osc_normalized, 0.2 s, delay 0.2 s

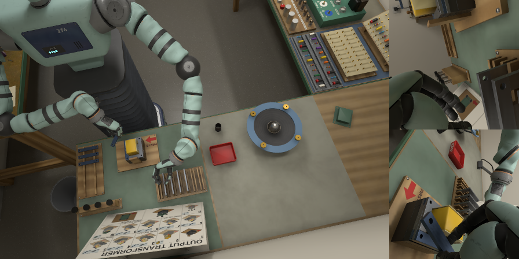R 339 71 138, 32 -16 -93, 47 88 1, 5, tips 13 26 104, 13 51 105, 5 37 55. L 569 235 105, 76 -27 -60, 34 94 0, 12, tips 13 -27 104, 18 -52 106, 3 -52 106. Base. Camera 776 393 1097, -38 1 -93, 20 98 -7

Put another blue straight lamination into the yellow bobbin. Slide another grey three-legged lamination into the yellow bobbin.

[-0.017, 0.177, -0.005, -0.009, -0.004, 0.223, 1.00, 0.000, 0.000, 0.000, 0.000, 0.000, 0.000, 0.000, 0.000, 0.000, -0.001, -0.003, -0.025, -0.003, 0.023, 0.189, 0.71, 0.000, 0.000, 0.000, 0.000, 0.000, 0.000, 0.000, 0.000, 0.000, 0.000, 0.000, 0.000]
